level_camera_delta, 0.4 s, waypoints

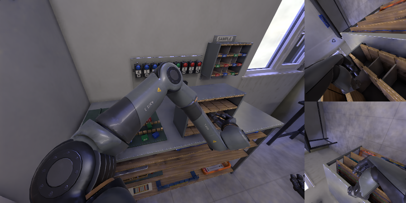R 627 473 177, 24 -11 96, 31 95 4, 40, tips 17 19 123, 26 75 125, 6 75 125, -15 75 121. L 369 397 450, -22 14 97, -95 -25 -18, 13, tips 17 -32 123, 25 -61 125, 6 -61 124, -13 -41 66. Base. Head 44 33. Camera 550, 0 54 84, 100 0 0

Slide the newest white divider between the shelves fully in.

R501501499500500500499t500501501i500500500m500500500r500500500 L497501516500500500499t500499500i500500500m500501500r500500500
